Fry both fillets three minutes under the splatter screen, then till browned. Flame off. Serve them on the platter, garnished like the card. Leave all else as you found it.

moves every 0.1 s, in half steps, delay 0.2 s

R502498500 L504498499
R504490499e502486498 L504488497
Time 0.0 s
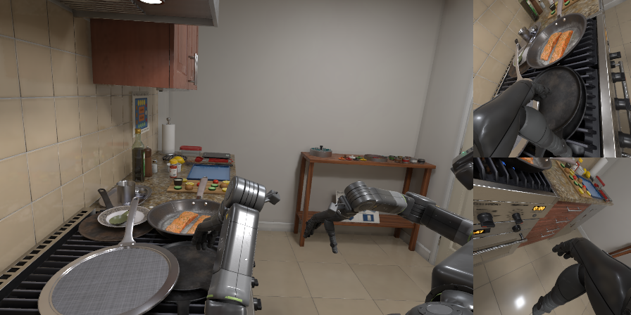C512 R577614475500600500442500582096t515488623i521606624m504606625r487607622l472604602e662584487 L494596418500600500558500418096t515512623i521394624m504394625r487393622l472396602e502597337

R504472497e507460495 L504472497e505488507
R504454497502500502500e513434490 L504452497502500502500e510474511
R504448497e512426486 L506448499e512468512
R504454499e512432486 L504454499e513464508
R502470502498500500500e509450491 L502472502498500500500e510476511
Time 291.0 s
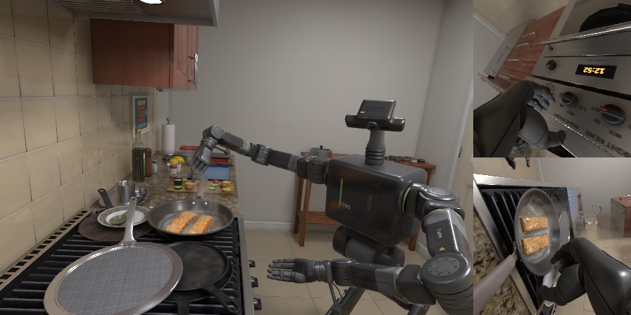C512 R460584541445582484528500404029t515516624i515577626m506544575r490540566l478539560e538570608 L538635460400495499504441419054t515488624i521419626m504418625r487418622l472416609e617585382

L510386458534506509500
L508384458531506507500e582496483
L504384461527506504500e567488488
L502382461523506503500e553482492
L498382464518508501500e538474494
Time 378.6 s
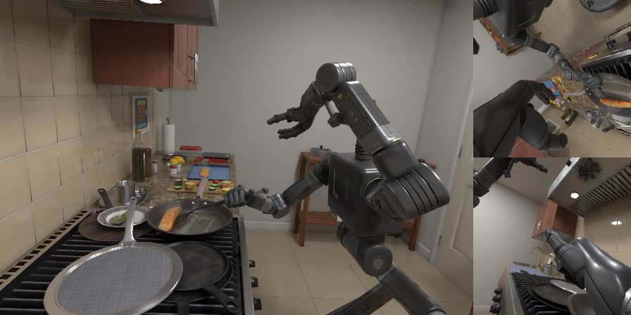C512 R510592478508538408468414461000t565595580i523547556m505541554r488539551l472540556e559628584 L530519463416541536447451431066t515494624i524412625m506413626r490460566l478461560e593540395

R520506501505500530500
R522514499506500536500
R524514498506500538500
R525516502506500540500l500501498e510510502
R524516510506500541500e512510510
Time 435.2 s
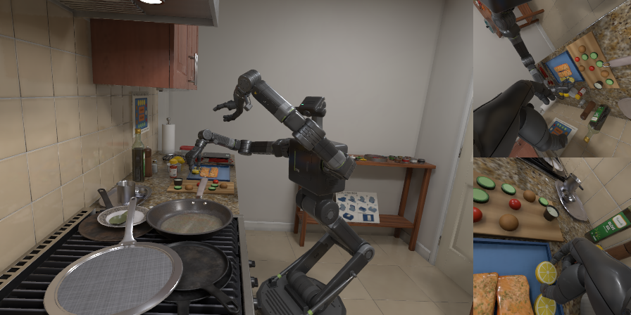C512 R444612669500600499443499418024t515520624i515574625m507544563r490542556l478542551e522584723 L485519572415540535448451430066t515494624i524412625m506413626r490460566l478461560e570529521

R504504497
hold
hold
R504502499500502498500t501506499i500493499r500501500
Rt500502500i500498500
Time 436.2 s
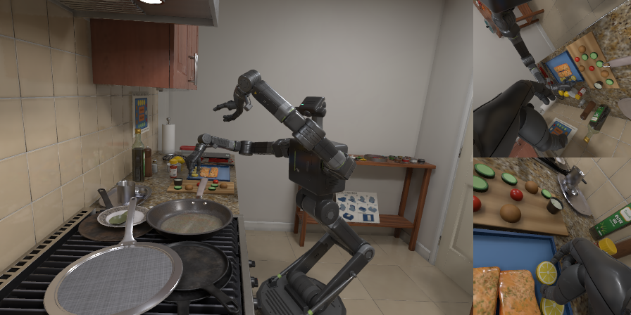C512 R444617669501600500442501418027t514519624i515576625m507544563r491542556l478542551e523584724 L485519572415540535448451430066t515494624i524412625m506413626r490460566l478461560e570529521

R539450429500478500500t501490500i501509500m500499506r500498503
R550474407500472500500i500507500m500500506r500499506l500499504
R552488403500470500500i500504500m500500506
R553498401500470500500m500500505r500500503l501499506e479506469
R552502405500470500500r500500502
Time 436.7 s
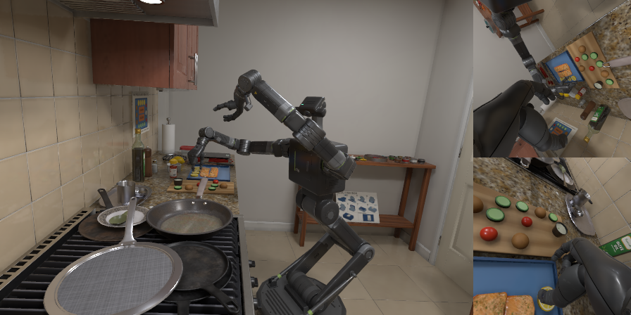C512 R451605655500600500455500411040t515509624i515585625m507544569r491540561l478540553e519582720 L485519572415540535448451430066t515494624i524412625m506413626r490460566l478461560e570529521

R543514424500476500500m500500503r499500502l501499504
R530526447498484500500l500500502
R516522473498492498500r500500502l500500501
R507508491r500500502
R504498499500500500500
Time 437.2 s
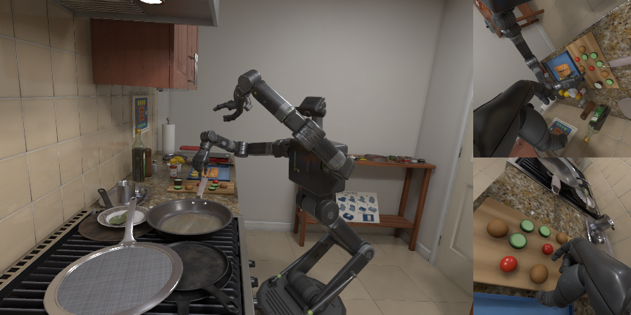C512 R460609637500600500473500404041t515508624i515585625m507544574r490540564l479539559e515585713 L485519572415540535448451430066t515494624i524412625m506413626r490460566l478461560e570529521

hold
hold
R502512498t500505500i500494500
R502526498500498502500t500511500i500489500
R502530498t500511500i500488500
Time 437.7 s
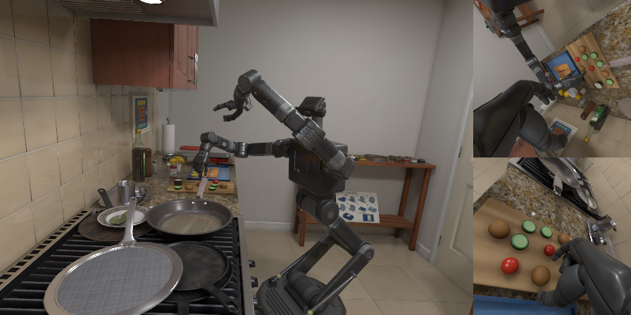C512 R461610637500600500474500404041t515508624i515585625m507544574r490540566l479539559e515586713 L485519572415540535448451430066t515494624i524412625m506413626r490460566l478461560e570529521

R502522500t500510500i500495500
R502512500t500502500i500495500
Rt500502500i500497500
R504500497t500499500i500498500
Rt501505499i501495499m500500498r500500498l500500499
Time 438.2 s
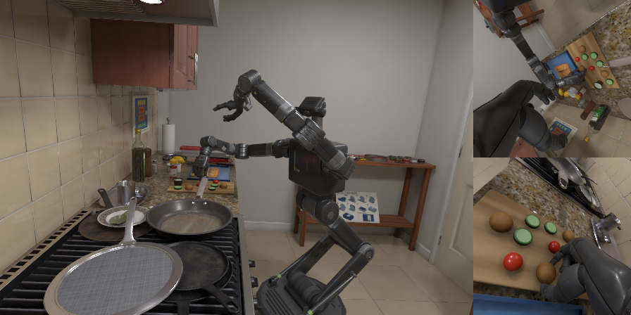C512 R461616636500600500475500403023t515520625i515573626m507544574r490540566l479539559e516588714 L485519572415540535448451430066t515494624i524412625m506413626r490460566l478461560e570529521

Rt500503499i500496499m500500497r500500497l500500497
R502500500t500505499i500495499m500500497
Rm500500497r500500497l501500497
R502494500m500500497r500501498l501501498
R502466502500502500500t501505500m500500497r500501498
R501438504500506500500t501506499i501495499r500501498l500501499
R496434515500518500500m500500498l500500499
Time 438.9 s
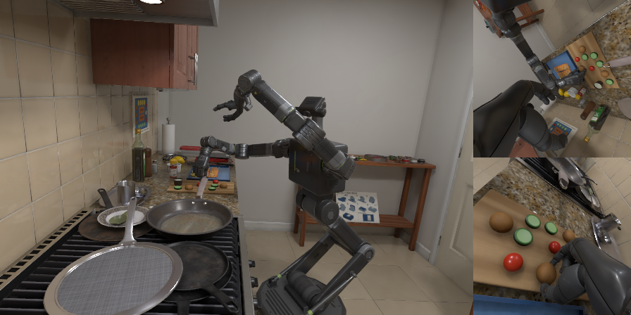C512 R461616636500600500475500403022t515520624i515571625m507544570r490541562l479540556e516588713 L485519572415540535448451430066t515494624i524412625m506413626r490460566l478461560e570529521

R492454528502532500500t500506499i501494499r500501498l500500499
R487476536500540500500m500500498l500500499
R487490536500542500500
R486498537500542500500
R487498536500542502500t500506499i501493499r500500499l500500499e518488527
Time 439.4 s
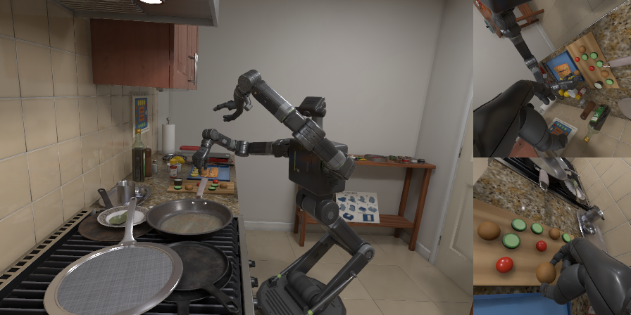C512 R459605641500600500457500410021t515521624i515571625m507544567r490542559l478540554e517584716 L485519572415540535448451430066t515494624i524412625m506413626r490460566l478461560e570529521

R487496536500542502500
R487496536500542500500m500501499l500501499
R487498536500542500500t501507499
R487506536500540500500r500501499
R490532528500532500500m500500499
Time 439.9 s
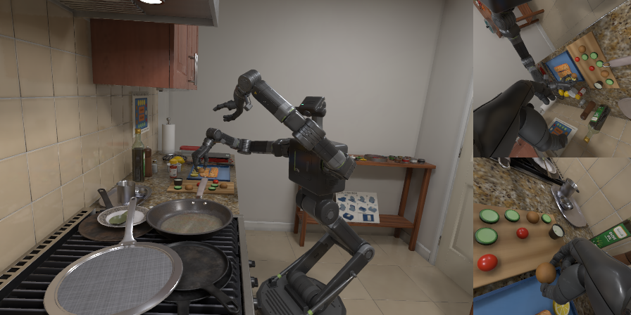C512 R455605650500600500428500430021t515521624i515571625m507544566r490542558l478541553e521582722 L485519572415540535448451430066t515494624i524412625m506413626r490460566l478461560e570529521

R495558519502522500500t500507499
R499560508l501500499
R500544502500504502500t500508499
R502520500
R504506499i501492499m500500499r499500499
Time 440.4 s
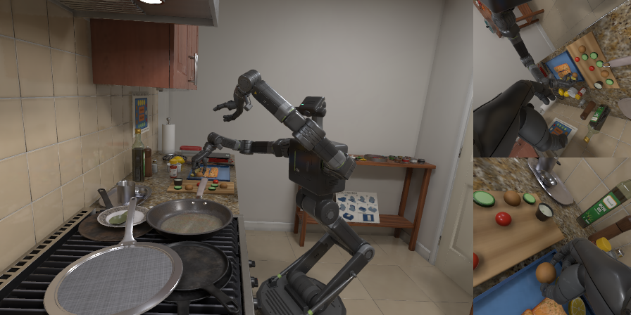C512 R453614657500600501414501449021t515521624i515571625m507545564r490543557l478541552e524583726 L485519572415540535448451430066t515494624i524412625m506413626r490460566l478461560e570529521

Rt501508499
Rl500500499
hold
Rt500504499i500496499
R504498497500500498500t499500500i500501500l500500501
Rt500499500
R502496498t500499500i500502500
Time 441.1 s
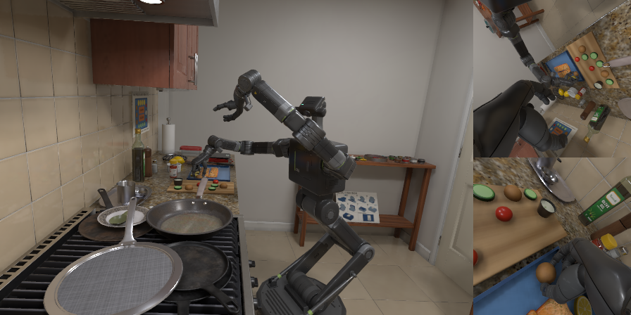C512 R452617657499600500413499450021t515522624i515571625m507545563r490543556l478541551e525584726 L485519572415540535448451430066t515494624i524412625m506413626r490460566l478461560e570529521

R503476495t500498500i500502500
R507442493500498500500t500497500i500503500
R521424479500488500500t500492500i500508500m500499504r500500502l501499502
R544442457500474500500t500490500i500511500m500500506r501497504l501499503
R561470438500464500500i500509500m500500506r501498506l501497504e488494488
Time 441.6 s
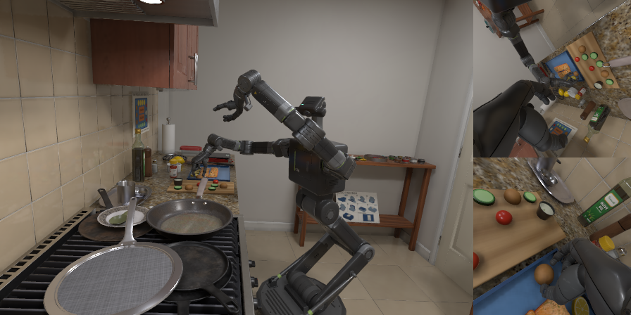C512 R453613656500600500414500450025t515519624i515574625m507545563r489543557l478541552e524583726 L484519572415540535448451430066t515494624i524412625m506413626r490460566l478461560e570529521

R570488430500458500500m499500506r500500504l501499505e490498489
R570494430500458500500m499499505r500500504e488502486
R570496428500458500500l500500503e485506480
R570498428500458500500r500500502
R570498430500458500500r500500502
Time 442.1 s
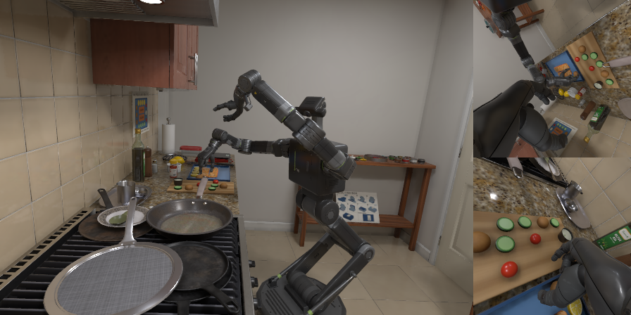C512 R466605643500600500431500427040t514509624i515585625m506544572r490541563l479539558e522582723 L485519572415540535448451430066t515494624i524412625m506413626r490460566l478461560e570529521

R572498430500458498500
R570498430500460498500
R563506437500464500500
R549522452500472500500
R532526469500482500500
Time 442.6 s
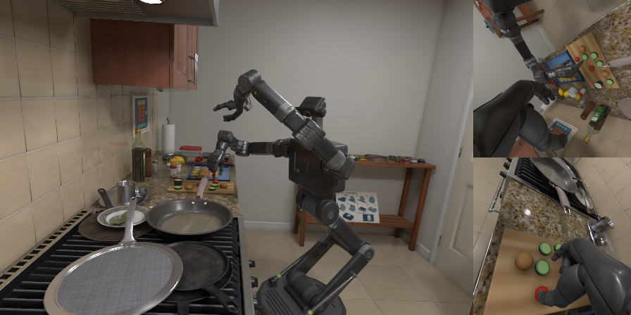C512 R483605626501600500461501408040t515509624i515585625m506543574r490540566l479539559e517584716 L485519572415540535448451430066t515494624i524412625m506413626r490460566l478461560e570529521

R516516485
R506502497498498500500
hold
hold
R502514500t500503500i500497500
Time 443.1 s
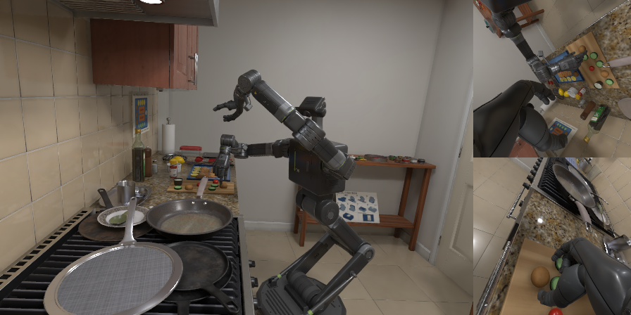C512 R489609619500600500474500403040t515509624i515585625m506543574r490540566l479539559e515587712 L485519572415540535448451430066t515494624i524412625m506413626r490460566l478461560e570529521

R500530498t500508500i500492500
R502534498t500512500i500488500
R502524500t500511500i500489500
R502514500t500501500i500497500
R502506500t501505499i501493499m500500498r500500498l500501498
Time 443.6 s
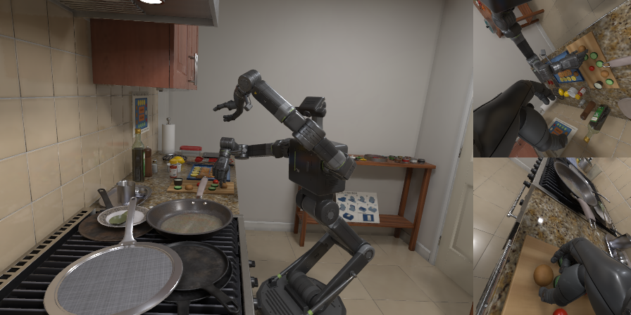C512 R489614619500600500474500403029t515516624i515577626m506543574r490540566l479539559e516589713 L485519572415540535448451430066t515494624i524412625m506413626r490460566l478461560e570529521

Rt501505499m500500497r500500497l501500497
Rt501507499i501492499m500500497l501501497
R502500500m500500497r500500497l501501498
Rt500508499i500491498m500500497r500500497l500500498
Rm500500497l500500498
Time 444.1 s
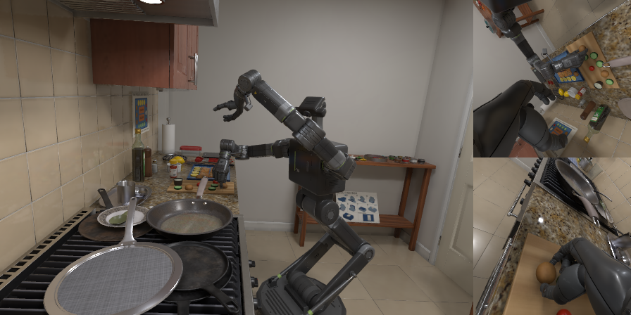C512 R489616619500600500474500403021t515521624i516571625m506543571r490540563l479540556e516590713 L485519572415540535448451430066t515494624i524412625m506413626r490460566l478461560e570529521

R502496502m501500497r500500497l500500498
R501468504i501492499m501500497l500501498
R497440509500504500500
R484434529500518502500t500508499m500501497r500501498l500501498
R472454551500532500500e515468534
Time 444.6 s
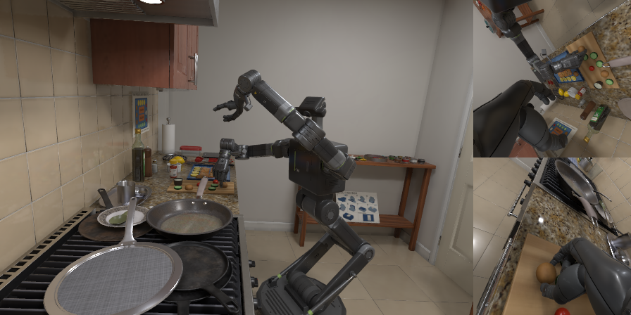C512 R489613619500600500474500403020t515521624i515570625m507543566r490540559l479540553e516589713 L485519572415540535448451430066t515494624i524412625m506413626r490460566l478461560e570529521

R460476569500540500500
R459490571500542500500t501507499i501493499m500501499r499501499l500501499
R459498571502542500500t501506499i501494499m500501500
R458498569500542500500t501505499i501495499m500500501l500500501
R458498569500542500500t500504499m500499502r500500501
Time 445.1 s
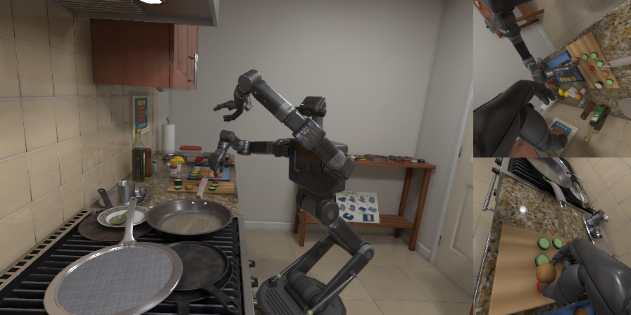C512 R481605633500600500448500415021t515521624i515570625m507545563r490542557l478542551e520583721 L485519572415540535448451430066t515494624i524412625m506413626r490460566l478461560e570529521

R459498571500544502500i501496499m500499503r500500502l501499502
R461498571502544502500t500507499i501494499
R462504567502540502500t500508499i500493499m500501500r500501500l501500500
R470532553500532500500t500509499i500492499m500501498r500501498
R481560535500522500500i501491498l500501498
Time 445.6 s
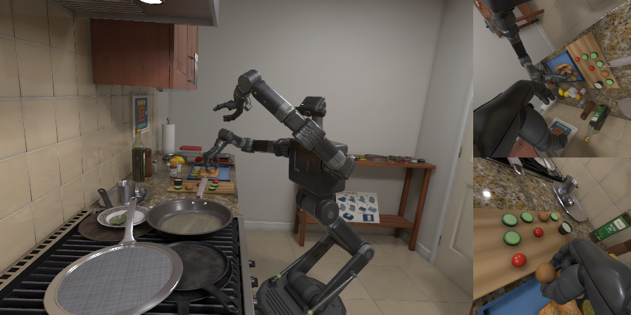C512 R470605650500600500421500439021t515521624i516571625m507544566r490542559l479541553e527580729 L485519572415540535448451430066t515494624i524412625m506413626r490460566l478461560e570529521

R493562517m500500498
R499542504t501506499i501493499m500500499
R502520498t500505499i500495499m500499501r500500501l500499501
Ri500496499m500499503r500499502l500499502
Rt500504499m500499503l501499503
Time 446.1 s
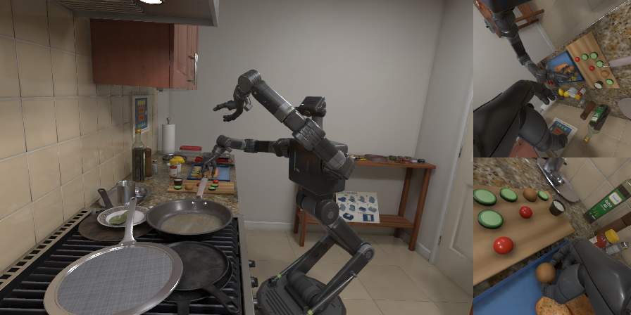C512 R466617657500600500414500450021t515521624i515570625m507545563r490543557l478542551e532581733 L485519572415540535448451430066t515494624i524412625m506413626r490460566l478461560e570529521

R504500499t501506499m500500503r500499502
Rt501509499i501492499m500500501r500500501
Rt501506499i501494499m500500499r500500499l500500499
Rt500501500i500498500m500500499r500500499l500500499
R504500499t500499500i500501500
R504498499t500498500i500502500
R504490499t500498500i500503500
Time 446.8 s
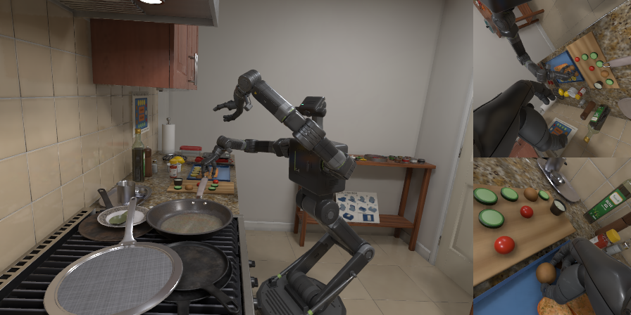C512 R466617657500600500414500450022t514520624i515571625m507544566r490542559l478541553e532582733 L485519572415540535448451430066t515494624i524412625m506413626r490460566l478461560e570529521

R502462498t500497500i500503500
R498436486500498500500t500494500i500507500m500500502r500500502l500500502
R487434457500488500500t500490500i500511500m500500505e458496462
R474452427502476500500t501492500i500510500m500500506e440502441
R465476408502468500500m499500505r500500502l500500502e431512420
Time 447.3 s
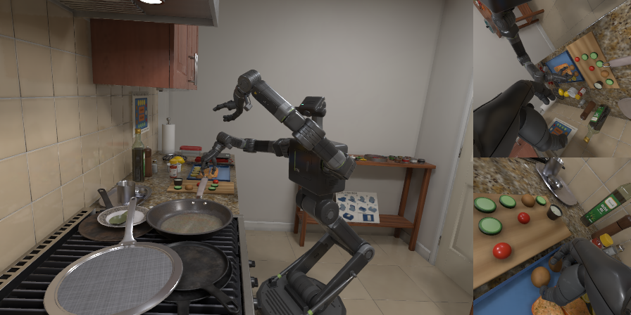C512 R466609656500600500414500449030t514515624i515577625m507544567r490541560l478541554e530581732 L485519572415540535448451430066t515494624i524412625m506413626r490460566l478461560e570529521

R462488399500466500500e436516415
R464498398498466500500m500500502r500500502
R464496398498466502500r500500502l500500502
R464498398500466502500r500500502
R462498399500466502500r500500502
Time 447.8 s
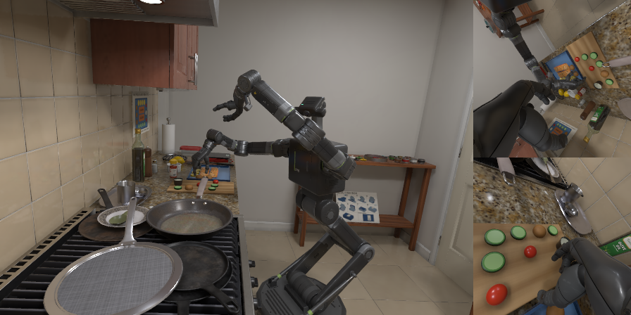C512 R456605633501600500431501428041t515508624i515585625m506544574r490541563l478540557e515583714 L484519572415540535448451430066t515494624i524412625m506413626r490460566l478461560e570529521

R462500399500466500500
R465502406498470500500r500499501l501499501
R474514427498476502500r500499501
R485526454500484502500
R493520481
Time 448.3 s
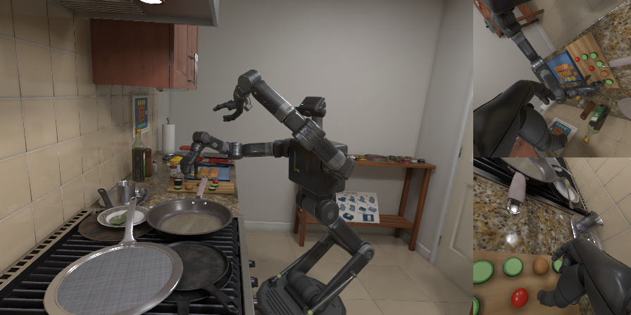C512 R447606609501600500453501412041t515508624i515585625m506544574r490541565l478540559e505583689 L485519572415540535448451430066t515494624i524412625m506413626r490460566l478461560e570529521

R499508494
hold
hold
hold
hold
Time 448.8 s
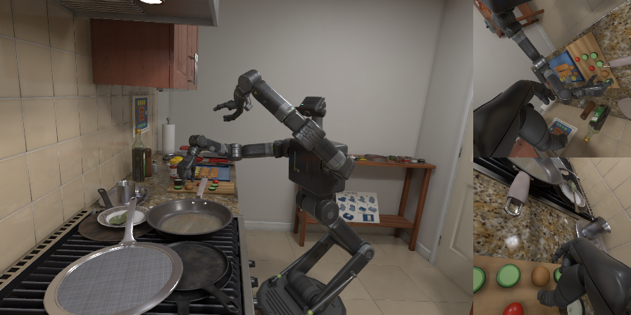C512 R445610605501600501458501409041t515508624i515585625m506544574r490540566l479539559e504584682 L485519572415540535448451430066t515494624i524412625m506413626r490460566l478461560e570529521

R502512500498500502500t500503500i500496500
R502524500t500509500i500491500
R504530501t500512500i500488500
R502520500t500511500i500490500
R502512500t500502500i500495500
R502506500t500502500i500497500
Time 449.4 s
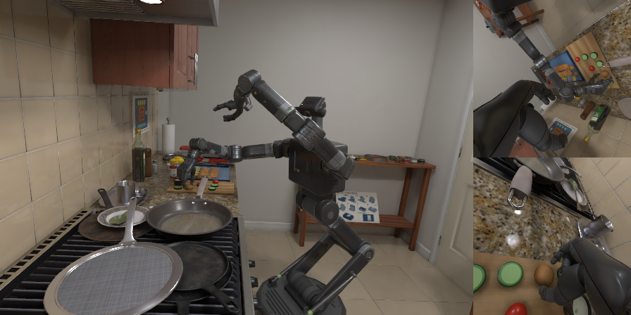C512 R445614605500600500458500409026t515518624i515575625m506544574r490540566l479539559e504586683 L485519572415540535448451430066t515494624i524412625m506413626r490460566l478461560e570529521

Ri500497500
Rt500504499i501494499m500500497r500500498l500500498
R502500500t501502499i501496499r500500497
Rt501504499i501494499m500500497l500500497
Rt500505500m500500497r500500497
R504494501m500500497r500501498l500501498
R507468503r500501498
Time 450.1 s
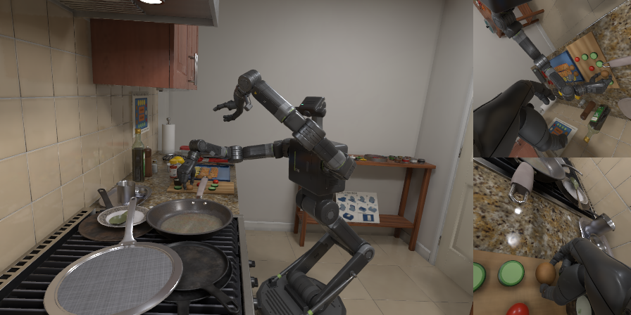C512 R445616605500600500458500409023t515519624i515571625m507544571r490540563l478539557e504587683 L485519572415540535448451430066t515494624i524412625m506413626r490460566l478461560e570529521

R510440513500504500500t500506499m500500498e496470513
R529434540498514500500i500494499r500500498l501500499
R550452571500524500500t501506499
R565476595500532500500t501506499m500500499l500500499
R568490601500534500500t501507499i501493499r499501499
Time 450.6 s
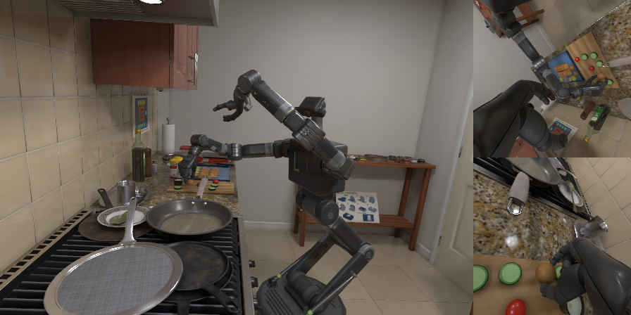C512 R447608608500600500455500411022t515520624i515571625m507544567r490541560l478540555e504583687 L485519572415540535448451430066t515494624i524412625m506413626r490460566l478461560e570529521

R569498603500534498500t500508499i501492499m500501498r499501498l500501499
R568498601500534498500t500509499i501491499m500501498l500501498
R568500599500534498500i501491498m500501498r500501498
R570500600500534498500t500507499i501492499m500500498
R570502600500534498500t500505499i501494499m500499500
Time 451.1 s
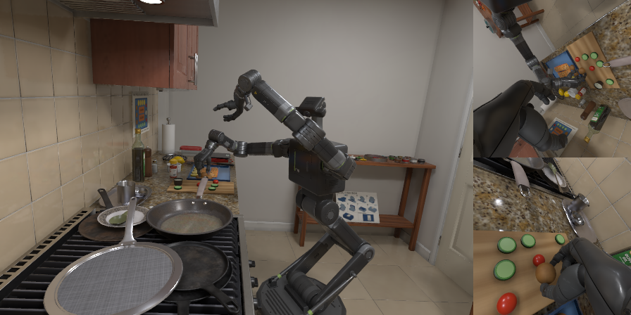C512 R463605632499600499432499427021t515521624i515570626m507545565r490542558l478541553e515584714 L485519572415540535448451430066t515494624i524412625m506413626r490460566l478461560e570529521

R565508595500532500500t501504499i501496499m500499502r500499502l501499501
R550534571502524500500t501503499i501497499m500499503r500499503l501499502
R531556546502514498500t500503500m500500504r500499503l501499503
R515560518500506498500t500505499i500496499r500499503
R505544505t500509499i501492499m500500501r500500501
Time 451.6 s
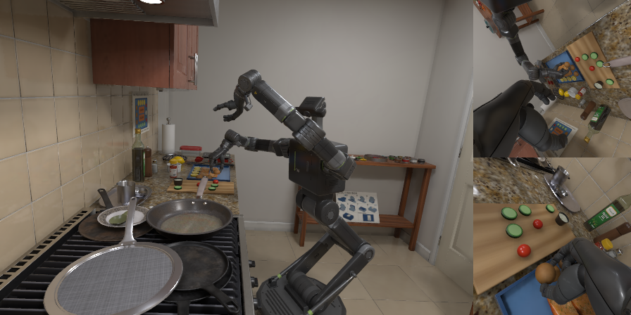C512 R478608655499600499415498448022t515520624i515570625m507544566r490542559l479541553e535578736 L485519572415540535448451430066t515494624i524412625m506413626r490460566l478461560e570529521

R504522497500500500500t501510498i501491498m500500498r500501498l500501498
Rm500500497
Rt501508499m500500497r500501497
Rt501508499m500501498r500501498l500500498
Rm500501498r500501498
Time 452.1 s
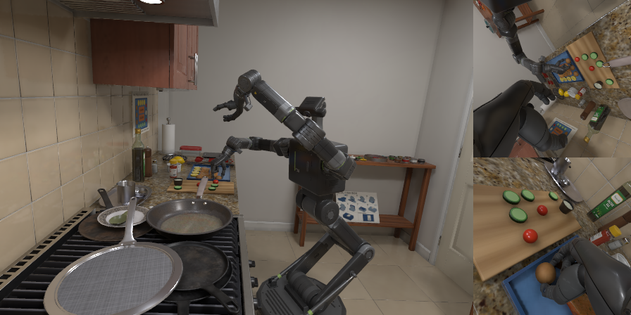C512 R480617657499600499413499450021t515521624i515570625m507544566r490542559l478541553e539578739 L485519572415540535448451430066t515494624i524412625m506413626r490460566l478461560e570529521

R502498500
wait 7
Rt500506499i501494499m500500499l500501500
R502500498502500500500t500502500i500498500m500500499l500501500
Rt500499500i500501500m500500501l500499500
R502492498t500499500i500501500m500500501l500499500
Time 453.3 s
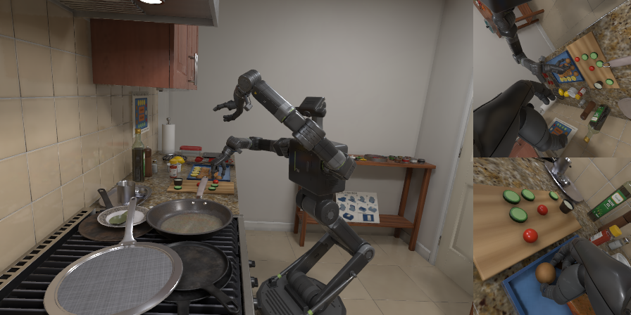C512 R480617657500600499413500450021t515521624i515569625m507545563r490543557l478542551e539578739 L485519572415540535448451430066t515494624i524412625m506413626r490460566l478461560e570529521

R499462496t500498500i500502500
R490432489t500498500i500503500
R463432469t500494500i500507500m500499502r500499502l501500501
R433454450t500489500i500512500m500499505r500500503l501500503
R413480435t500486500i500516500m500499507r500498505l501499503
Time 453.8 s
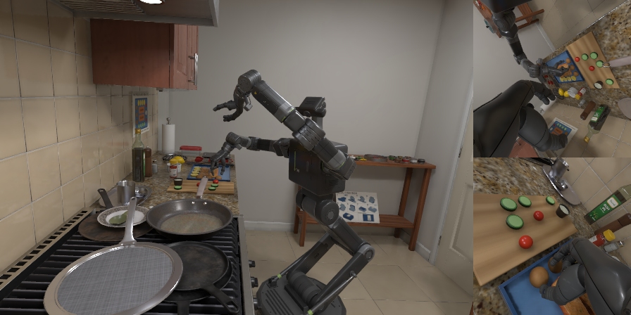C512 R478609656500600500413500450026t515518624i515573625m507545564r490543557l478541551e536578737 L485519572415540535448451430066t515494624i524412625m506413626r490460566l478461560e570529521

R406492432t500490500m500500506r500499504l501499505
R408498431m500500505r500500503
R408498431r500500503l500499504e439506408
R408498431l500500502e445498405
R408498431l500500502e450494403
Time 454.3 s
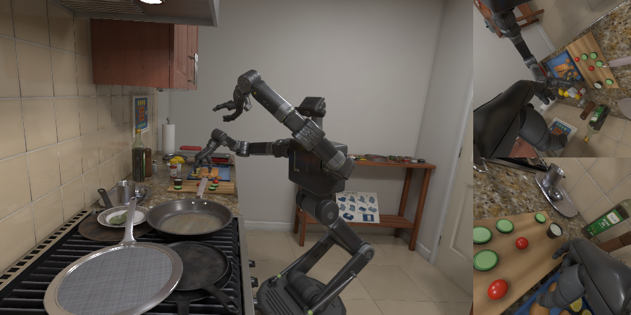C512 R457606641501600500414501450048t515503624i515590625m507543573r490542563l479539557e518585718 L484519572415540535448451430066t515494624i524412625m506413626r490460566l478461560e570529521

R408500431r500499501e456492398
R408500431r500499501e461486395
R425508445r500499501
R445516460r500500501
R471514480
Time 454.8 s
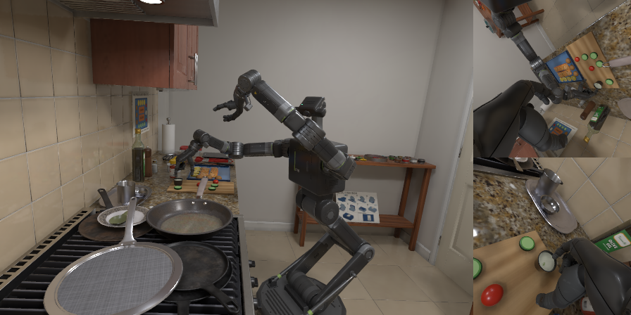C512 R434606624501600500414501450049t515503624i515590625m507543574r490540565l479539560e506583693 L485519572415540535448451430066t515494624i524412625m506413626r490460566l478461560e570529521

R489506494
hold
hold
hold
hold
